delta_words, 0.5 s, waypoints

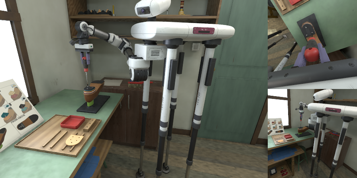R -324 186 1012, 1 100 1, -94 1 35, 31. Base. Camera 521, 1 35 94, 100 -2 0

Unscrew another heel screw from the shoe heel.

R right 3 near 4 tipaway 1 cw 71 close 10 B500500500
